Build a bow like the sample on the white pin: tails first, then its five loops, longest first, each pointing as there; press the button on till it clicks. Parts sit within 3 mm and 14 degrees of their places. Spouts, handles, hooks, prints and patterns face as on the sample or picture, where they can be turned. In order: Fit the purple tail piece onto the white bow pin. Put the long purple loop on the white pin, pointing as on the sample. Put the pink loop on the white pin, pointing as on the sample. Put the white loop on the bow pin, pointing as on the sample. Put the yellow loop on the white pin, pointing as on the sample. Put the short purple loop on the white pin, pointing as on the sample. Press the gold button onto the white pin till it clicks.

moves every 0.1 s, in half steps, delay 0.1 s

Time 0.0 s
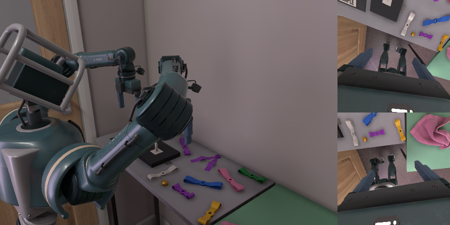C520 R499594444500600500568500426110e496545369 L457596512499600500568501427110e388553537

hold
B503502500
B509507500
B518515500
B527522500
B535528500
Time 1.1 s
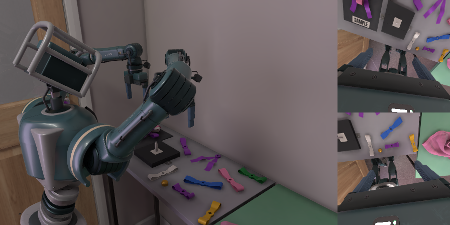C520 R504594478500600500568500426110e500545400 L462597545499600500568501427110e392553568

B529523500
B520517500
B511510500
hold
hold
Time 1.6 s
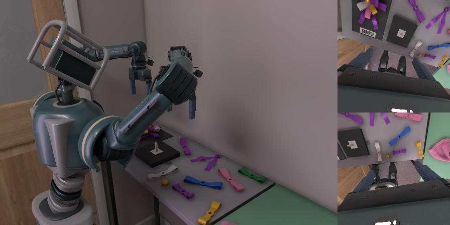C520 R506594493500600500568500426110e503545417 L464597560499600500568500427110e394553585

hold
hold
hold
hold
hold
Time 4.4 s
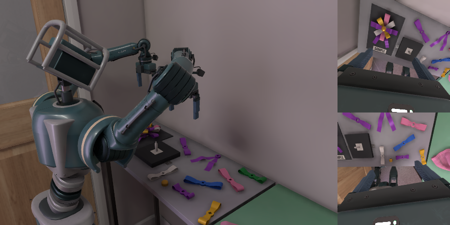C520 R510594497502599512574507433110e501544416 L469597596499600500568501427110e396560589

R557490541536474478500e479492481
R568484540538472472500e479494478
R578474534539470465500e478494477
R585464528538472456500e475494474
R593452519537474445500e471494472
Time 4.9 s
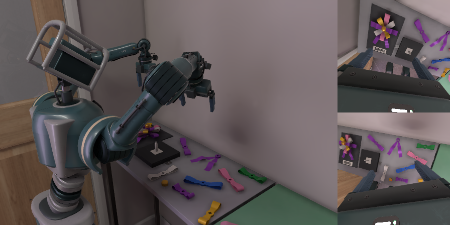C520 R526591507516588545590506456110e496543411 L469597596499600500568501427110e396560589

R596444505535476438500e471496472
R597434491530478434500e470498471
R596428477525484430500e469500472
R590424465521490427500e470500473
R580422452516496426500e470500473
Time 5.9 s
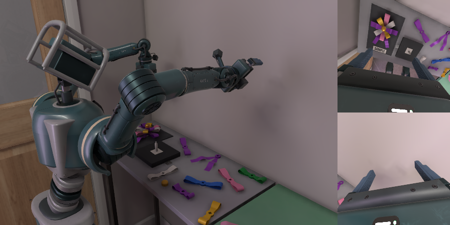C520 R569556492565510576552422466110e483544397 L469597596499600500568501427110e396560589

R522462451500512464500
R515472463500508472500
R509482476499506482500
R504492488
R501498498500502497500
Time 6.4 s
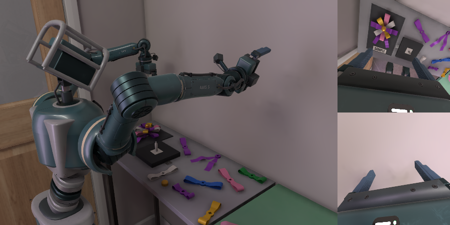C520 R574546480571489570523410463110e479544394 L469597596499600500568501427110e396560589

hold
hold
R500500500
hold
R500498497501498498500
R501496493499498494500
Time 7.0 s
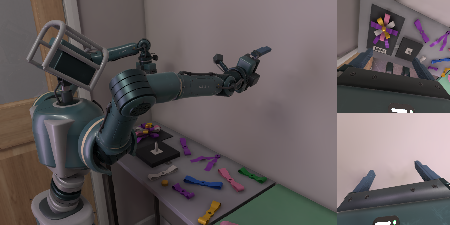C520 R574546480571488569521410463110e479543395 L469597596499600500568501427110e396560589

R502496488498500490500
R501494486497500487500
R501492483497500485500
R502490478496500479500
R502492476494500475500
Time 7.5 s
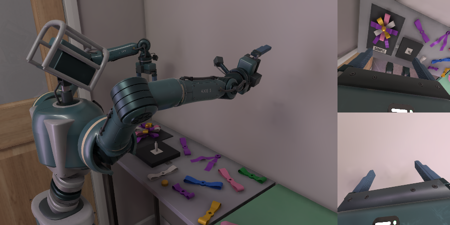C520 R574545477569483570513408464110e480547391 L469597597499600500568501427110e396560589

R499492476494498472500
R498494477494498469500
R494496479494498467500e511542473
R489500481492498462500e514548473
R486504486491496460500e516552474
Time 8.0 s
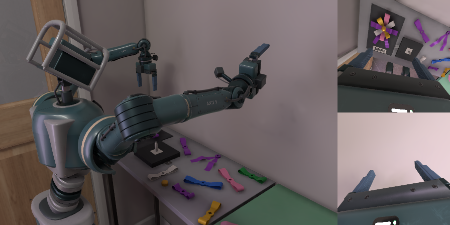C520 R574543471562469572489405469110e482556384 L469597596499600500568501427110e396560589

R482510493490496458500e520554478
R476516501488494454500e524558480
R470520509488492452500e525558484
R463526517487490449500e529560490
R456532529487488449500e532562495
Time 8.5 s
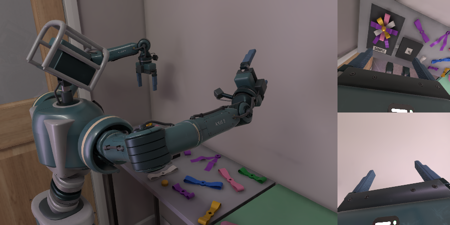C520 R568546469544455578453415477110e487570379 L469597596499600500568501427110e396560589

R449538538487486446500e536564500
R440542546485484442500e539562509
R432550556486480437500e543564514
R424558562486478437500e545560521
R418564567486476435500e547550531
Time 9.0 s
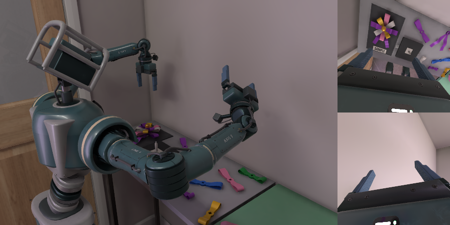C520 R554556480508452587419446478110e497587379 L469597596499600500568501427110e396560589

R411568569487472433500e549544535
R409576568487470430500
R408582567488468429500
R409590562487466427500e547528553 Le500500500
R414594556488464426500e546518555
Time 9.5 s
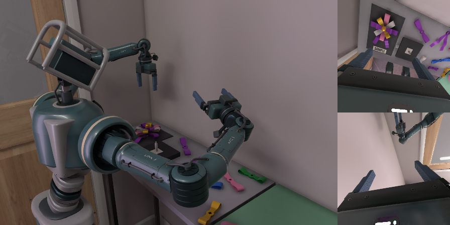C520 R532575498461472588409499459110e509599389 L469597596499600500568501427110e396560589

R420594551488464423500e545508559
R431600544486462425500e541506561
R445598536486462425500e538496561
R459598529487462427500e534490563
R474592523487462427500e531484564
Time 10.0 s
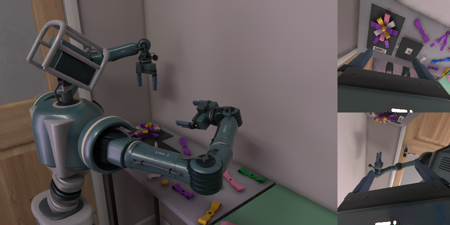C520 R512601511431519570443545431110e520601405 L469597596499600500568501427110e396560589

R491586518485464429500e527480563
R506576512484466431500e521474560
R518566509484466433500e518470558
R529554508485468436500e513466554
R538542507485472439500e509468549
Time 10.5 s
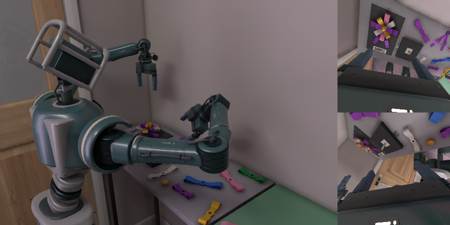C520 R510622516441570541502552415110e527596421 L469597596499600500568501427110e396560590

R542530505485474442500e506470543
R545520505486476445500e503466541
R547512505486480450500
R546502506487484456500
R542496505489486460500
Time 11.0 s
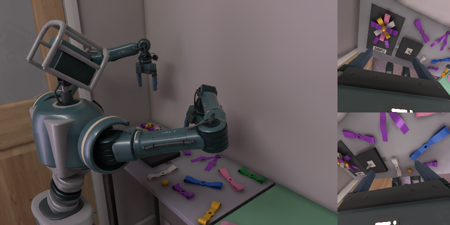C520 R521630517478596520544528415110e528587433 L469597596499600500568501427110e396560589

R536492503490488464500
R532492502490490471500e496476517
R526490503493492477500
R520492504494494482500
R513494503496496489500
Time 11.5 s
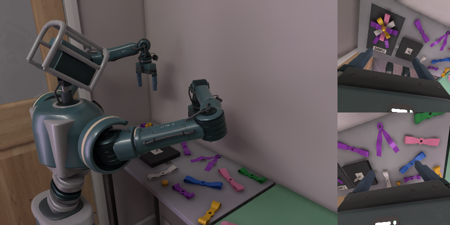C520 R530628518506599510558505418110e528581439 L469597596499600500568501427110e396560589

R507496501499498494500
hold
hold
hold
R507510511500500500460
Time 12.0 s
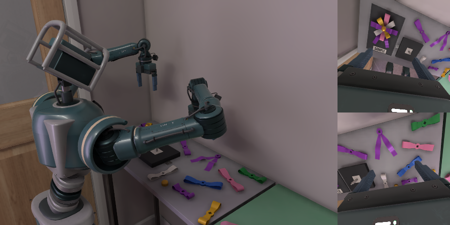C520 R532627518511599509559500420110e527581440 L469597596499600500568501427110e396560589

R516520525500500500460
R530538545500500500460
R544552564500500500460
R551562574500502500460
R552564578500502500460
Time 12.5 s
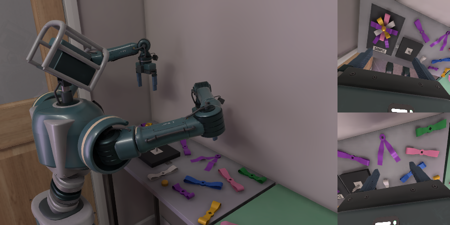C520 R538634527511599508559500419079e528584448 L469597596499600500568501427110e396560589

R551570574
R547574566
R535582549
R522586533
R512570517
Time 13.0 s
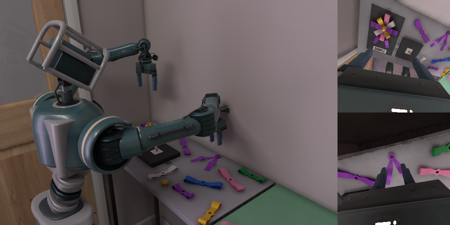C520 R551653545511599508558500419039e525594469 L469597597499600500568501427110e396560589

R505548507
R502522501
hold
hold
R502506501502502501500
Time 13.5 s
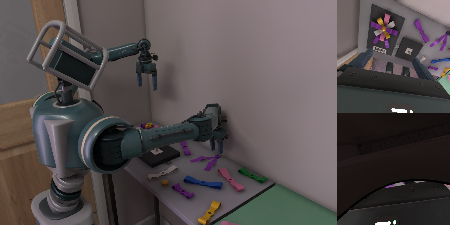C520 R552664547511599508558500419039e523600472 L469597596499600500568501427110e396560589

R506512502504502501500
R504524501
R503530500
R500528500
R500520500
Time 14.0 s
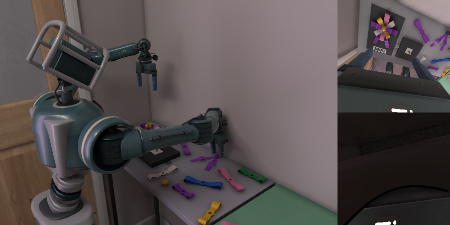C520 R553669547511599510558502418039e523602472 L469597596499600500568501427110e396560589

R499510502
hold
hold
R501500498500500500482
hold
hold
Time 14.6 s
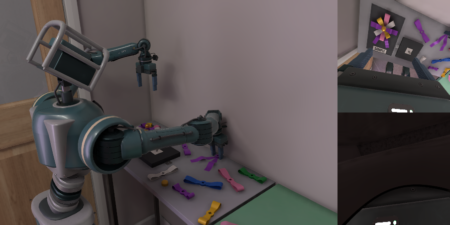C520 R553671548511599510558502418038e523604473 L469597596499600500568501427110e396560589

hold
hold
hold
R498486499500500500492e502482501
R496468499e504478498
R493440497e506468489
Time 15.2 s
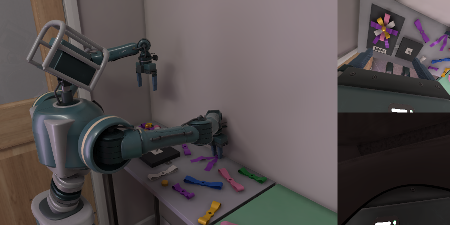C520 R553670547511599510558502418027e523602472 L469597596499600500568501427110e396560589

R488422493
R481406492
R470410489
R463410488
R459412487
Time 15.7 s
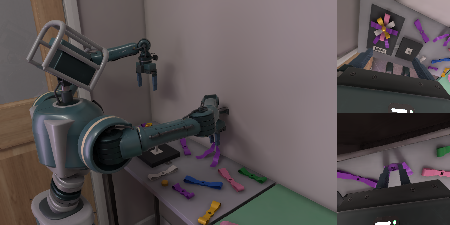C520 R548650546511599510558502418026e525592467 L469597596499600500568501427110e396560589

R445422489
R431438490
R417460492
R407478494
R401490495e494478501
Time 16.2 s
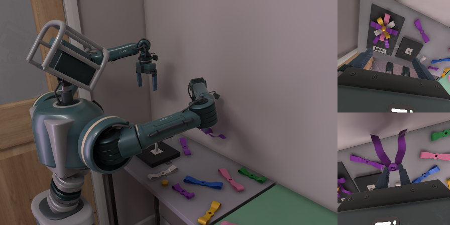C520 R532632543511599510558502419027e525582463 L469597596499600500568501427110e396560589

R401492495
R401492495
R401492495
R400492496
R401492495
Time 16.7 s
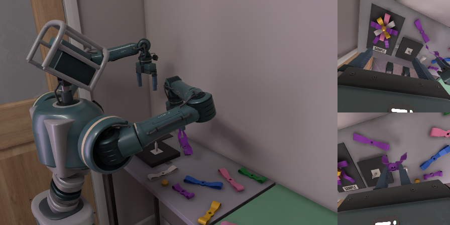C520 R506629541511599510558502418027e523577465 L469597596499600500568501427110e396560589

R401496495
R401500495
R399512495e474486545
R399526495e470490550
R400542496e469500555
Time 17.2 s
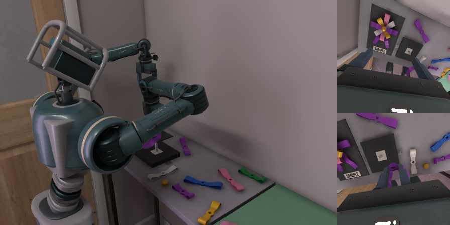C520 R480629540511599510558501418027e518573475 L469597596499600500568501427110e396560589

R407550497
R425552504
R450550514
R492542529
R530532539
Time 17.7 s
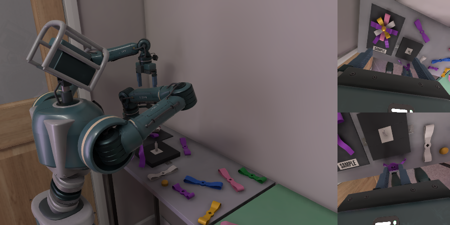C520 R459642541511599509558501418027e509576489 L468597596499600500568501427110e396560589

R552524544
R559520545
R562520545
R559518542
R548514533
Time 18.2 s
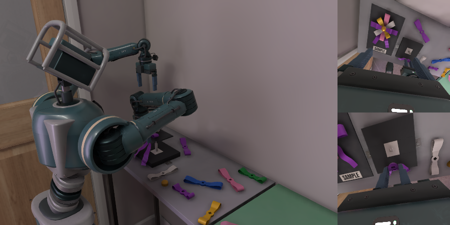C520 R471649552511599509558501418027e511582490 L469597596499600500568501427110e396560589

R532510524
R516504513
hold
R500500500
hold
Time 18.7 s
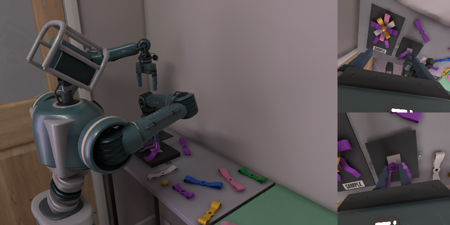C520 R478651558511599509558501418027e511585490 L469597596499600500568501427110e396560589

hold
R501502498
R500506497
R500510497
R501512498
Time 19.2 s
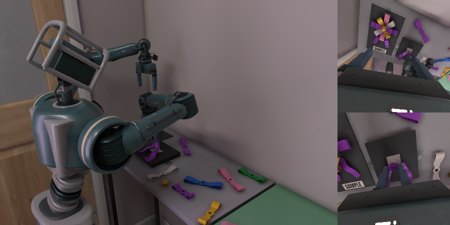C520 R478651557511599510558502418027e511585490 L469597596499600500568501427110e396560589

R500514500
R500500500
hold
R502498501
hold
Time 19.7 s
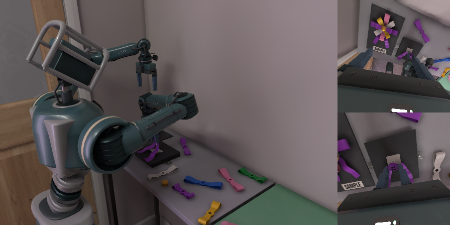C520 R478652557511599510558502418027e511585490 L469597596499600500568501427110e396560589

hold
hold
R500498500
R500494497
R500492497
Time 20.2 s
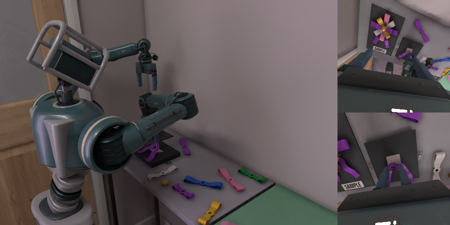C520 R478652557511599509558501418027e511585490 L469597596499600500568501427110e396560589

R498492499
R498494499
R498494499
hold
R500498500
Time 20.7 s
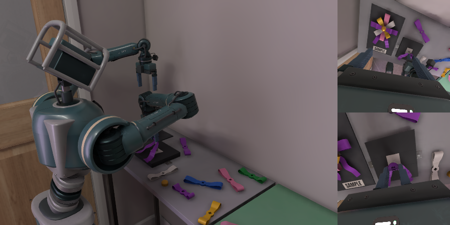C520 R478650557511599509558501418027e511584489 L469597596499600500568501427110e396560589

hold
hold
R489492494499500502500
R479482485497500503500
R460468473495500506500
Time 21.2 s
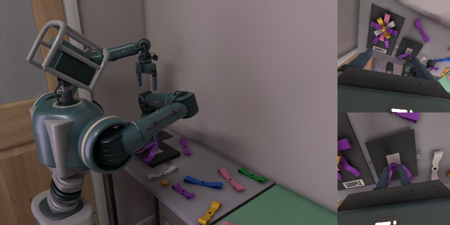C520 R477649556510599509558501418027e511584489 L469597596499600500568501427110e396560589

R445458460492500509500
R432464450491500508500
R426474445492500507500
R420488443495500506500
R418498442495500506500
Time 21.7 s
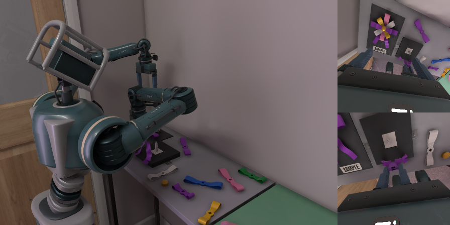C520 R462641546504600504558500418027e510579489 L469597596499600500568501427110e396560589

R423502443496500505500e482488516
R431504449496500505500e482488516
R452514467
R480528486497500503500
R512540507
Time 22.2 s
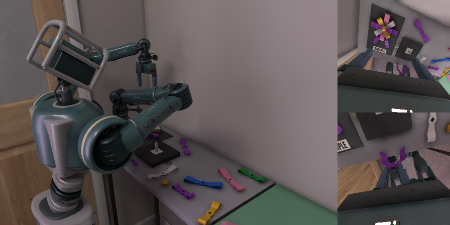C520 R444642532501600501558500418027e506577493 L468597596499600500568501427110e396560589

R535544523
R543546532
R543548532
R543548532
R545546534
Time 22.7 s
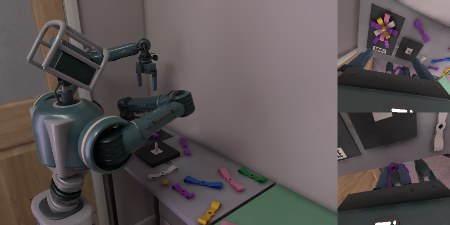C520 R451653538500600500558500418027e509585493 L469597596499600500568501427110e396560589

R543542532
R542536531
R539524529
R535512526
R532508524
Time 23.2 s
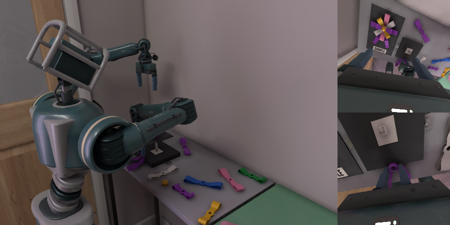C520 R462663546499600500558500418027e511591492 L469597596499600500568501427110e396560589

R529512521
R523516516
R520518511
hold
hold
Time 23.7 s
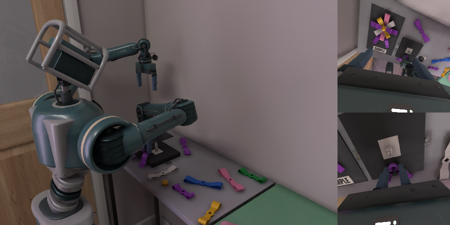C520 R469663551500600500558500418027e511592492 L468597596499600501568501427110e396560589

hold
R503510500
R503500500500500500520
R500498497
R494498495
